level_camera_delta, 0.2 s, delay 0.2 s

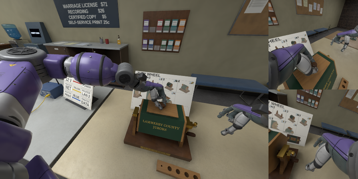R 361 328 226, -23 97 13, 48 0 88, 48, tips 15 4 125, 15 91 125, 6 44 74, -10 41 66. L 130 298 301, 42 81 -42, -72 2 -69, 8, tips 15 -29 124, 16 -59 125, 7 -45 63, -10 -43 56. Base. Head 30 35. Camera 1349, 0 57 82, 100 0 0

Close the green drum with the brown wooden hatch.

R500500500500500500499t500500500i500500500m500500500r500500499 L501507500500500500492t502486496i502512495m500500500r500500500 B500500500 E499500
